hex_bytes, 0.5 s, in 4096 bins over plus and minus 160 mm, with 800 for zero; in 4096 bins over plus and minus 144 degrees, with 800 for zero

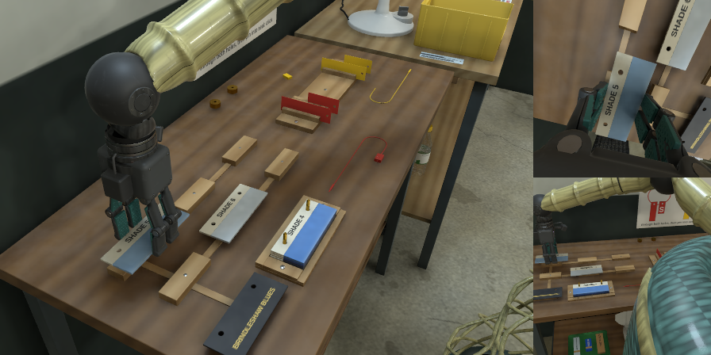R -164 513 531, -1 100 0, 89 1 -46, 55. Camera 580, 2 61 79, 100 -3 0

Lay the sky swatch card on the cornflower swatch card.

B60C277A28008008009C7
